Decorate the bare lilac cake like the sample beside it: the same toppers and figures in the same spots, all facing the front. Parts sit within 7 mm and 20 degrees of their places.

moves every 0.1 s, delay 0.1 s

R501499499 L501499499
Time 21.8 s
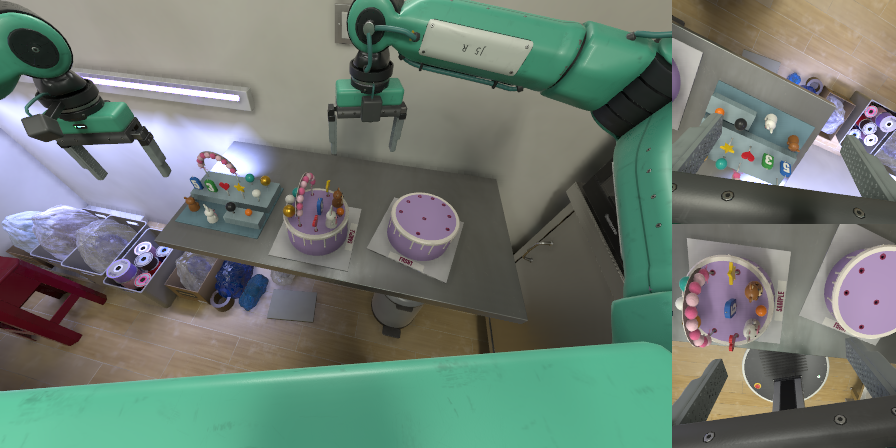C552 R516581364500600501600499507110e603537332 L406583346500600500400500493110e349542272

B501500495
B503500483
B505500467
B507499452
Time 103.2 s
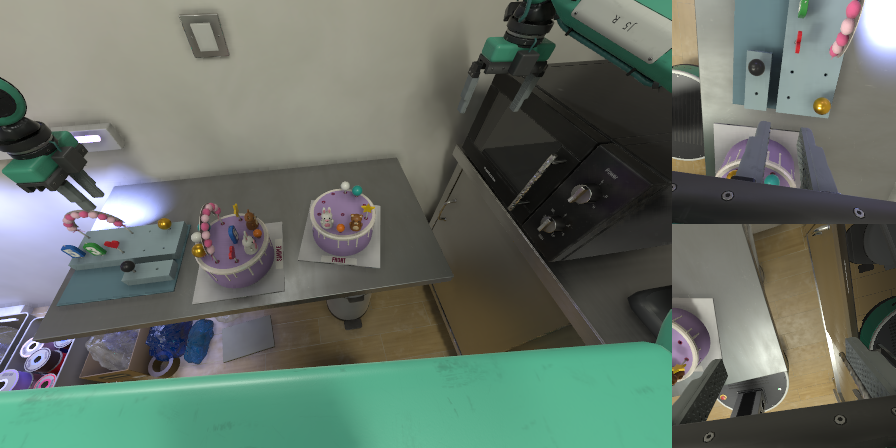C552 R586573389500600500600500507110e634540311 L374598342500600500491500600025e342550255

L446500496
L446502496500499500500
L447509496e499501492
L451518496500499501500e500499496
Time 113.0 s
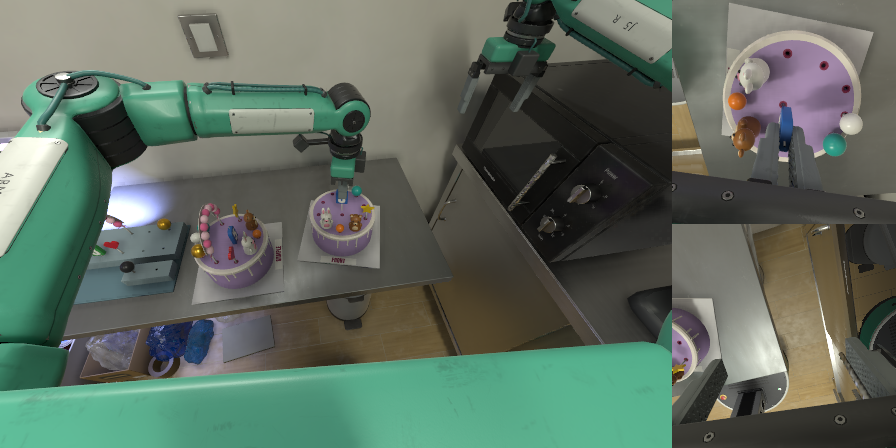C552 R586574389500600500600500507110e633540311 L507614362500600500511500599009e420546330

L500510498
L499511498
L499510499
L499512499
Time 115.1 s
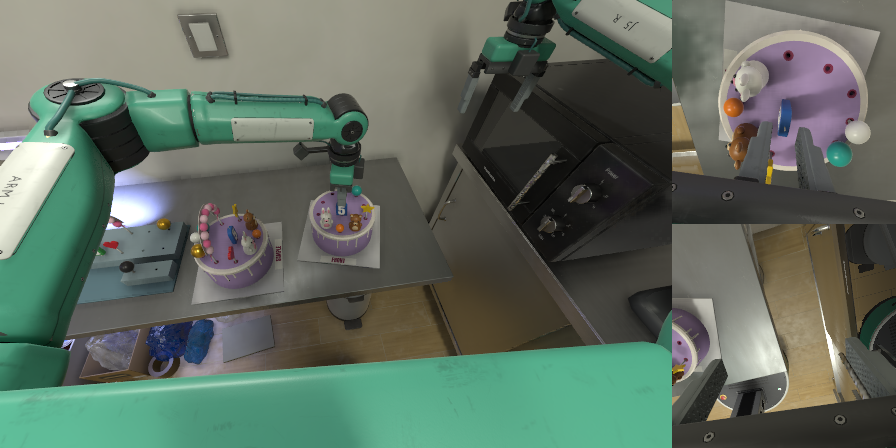C552 R586573389500600500600500507110e633540311 L506617362500600500511500599022e418547330

L455472499500499500500e463487488
L448482499500498500500e459490485
L446488499499498500500e457495482
L445493499499497500500e457500480
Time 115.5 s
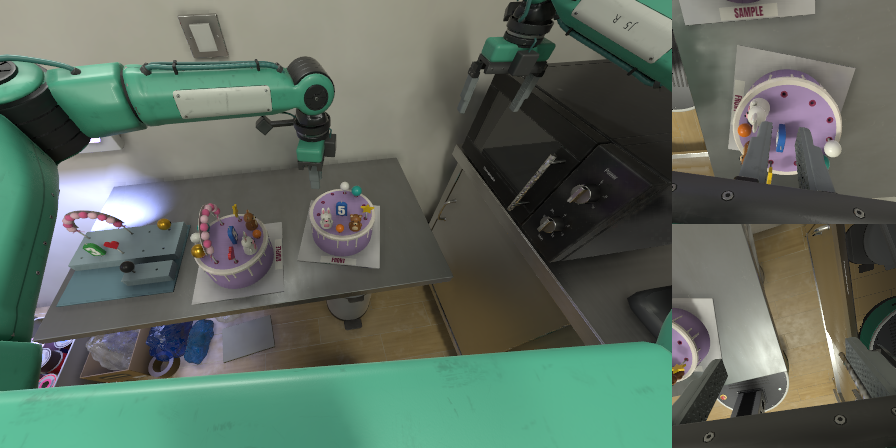C552 R586574389500600500600500507110e633540311 L488603362500600501510499599022e402541324

L445495499500496500500e458501478
L445495499500496500500e461501477
L444495499500496500500e463502475
L444495499500495500500e467502475
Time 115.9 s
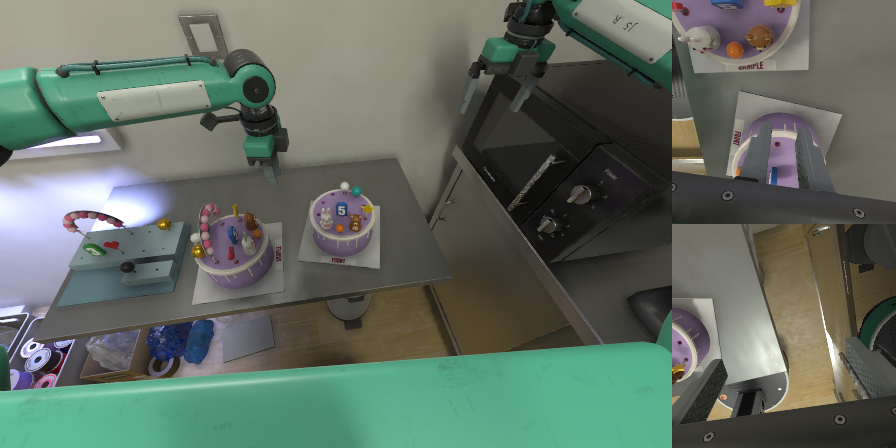C552 R586574389500600500600500507110e633540311 L464601362501600500505500600022e383540314

L445495499500495501528e469501474
L445495498500495501500
L445496498500495500500
L445496499500495500500
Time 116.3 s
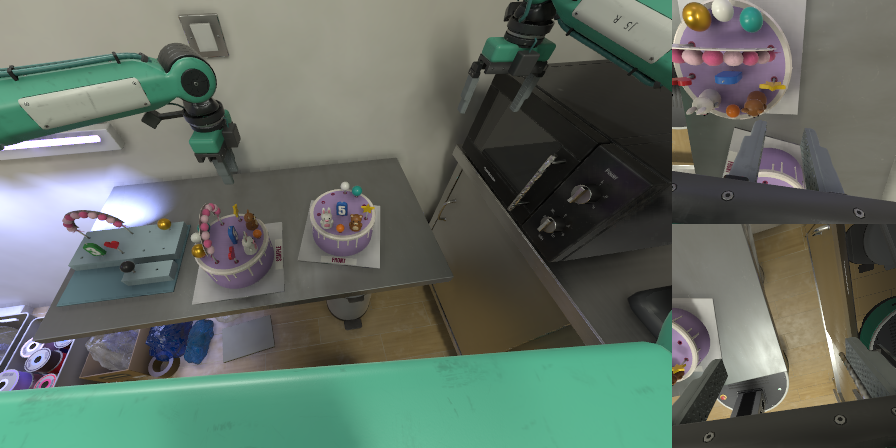C552 R586574389500600500600500507110e633540311 L440599363500600500497500600043e368541301

L445495499500496500500e479501474
L446495499500496500500
L446495499500496501500
L446499499499497501500
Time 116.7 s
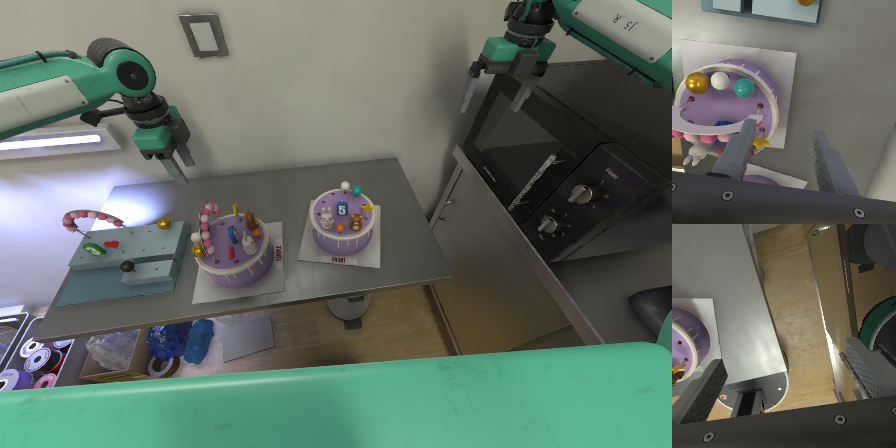C552 R586573389500600500600500507110e634540311 L415597363501600501490500600050e357542288

L446505499500498500500e487506480
L449515499500499500500e489507482
L456526499500499501500e492511487
L469538499e495515493
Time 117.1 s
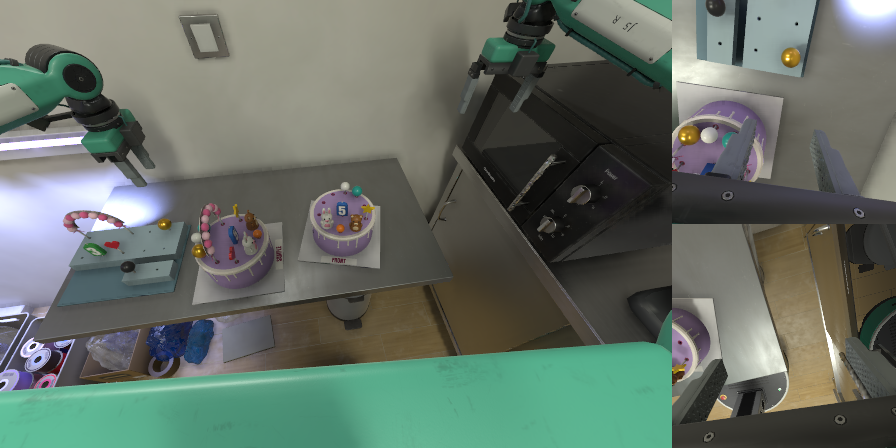C552 R586574389500600500600500507110e634540311 L389602363501600500487500599050e350547277

L481547499e498514498
L491552499
L498550499
L501539499
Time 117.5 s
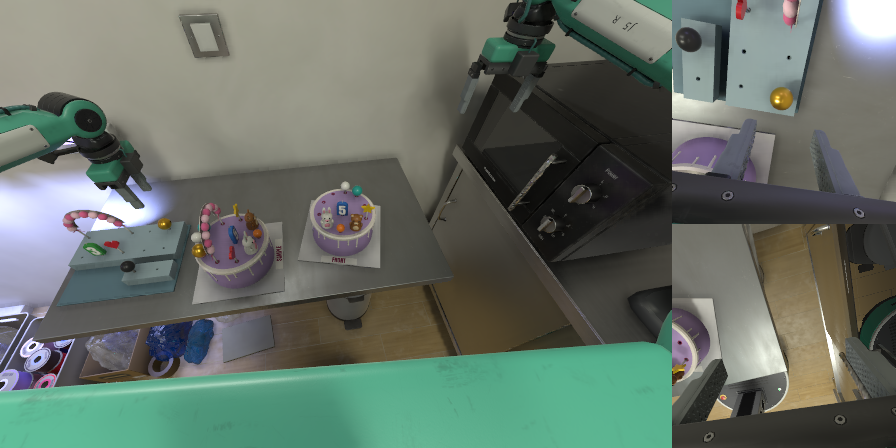C552 R586573389500600500600500507110e634540311 L382620363500600500486500599050e349552276

L501526499
L501512498
hold
L500499499
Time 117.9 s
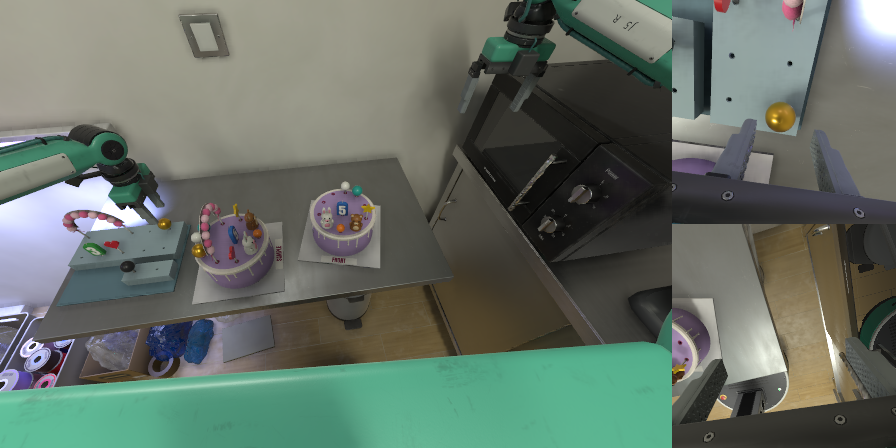C552 R586573389500600500600500507110e634540311 L382633363500600500486500599050e350556277

hold
L500500499
L501505498
L501511498
